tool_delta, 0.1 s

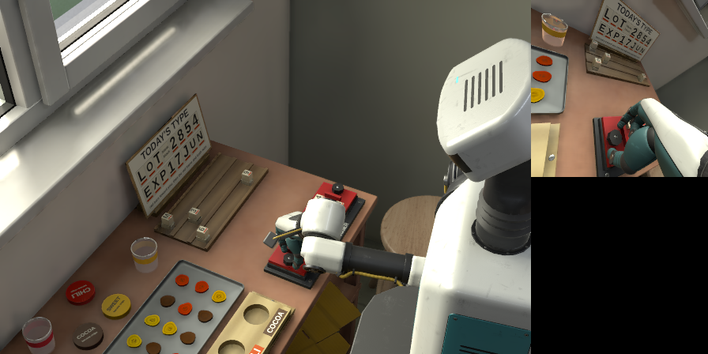R 38 1223 1113, 0 100 0, -44 0 90, 23, tips 14 21 124, 15 73 125, 7 44 65, -10 41 57, -22 41 52. Base. Camera 1275, -1 67 74, 100 1 0

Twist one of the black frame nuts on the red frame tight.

R498503483500500497500t501500501i500499500m500500506r500499505l501499505 B500500500
